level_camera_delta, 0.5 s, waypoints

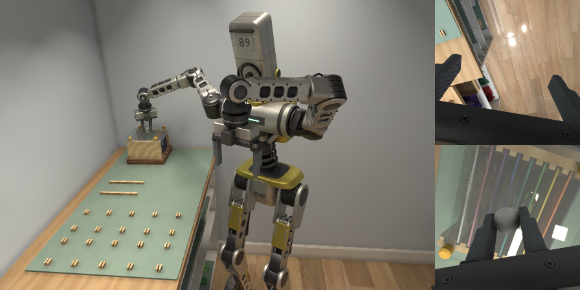R -417 683 1760, -8 98 19, 92 0 40, 29. L 33 429 810, 0 100 0, 80 0 -60, 110. Base. Camera 860, -2 41 91, 100 4 0

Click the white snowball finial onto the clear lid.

R501505501500500500471 L500500500
